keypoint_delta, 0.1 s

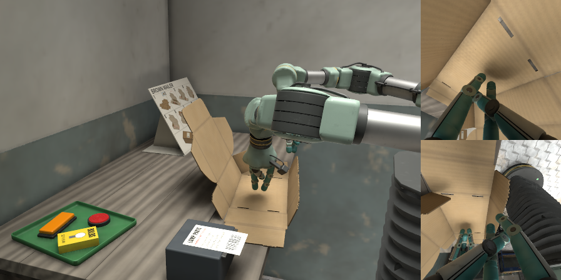R 261 353 1099, 4 93 -36, 81 -24 -54, 30, tips 0 34 130, 12 12 155, -15 8 155. L 142 422 935, 3 96 28, -43 27 -86, 25, tips 0 -33 131, 13 -12 156, -10 -5 154. Base. Camera 1286, 0 29 96, 100 0 0

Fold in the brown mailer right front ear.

R494507514520502502488494486t500500500i500500500m500500500 L500500500498501496502499503t500500500i500500500m494497501 B500500500
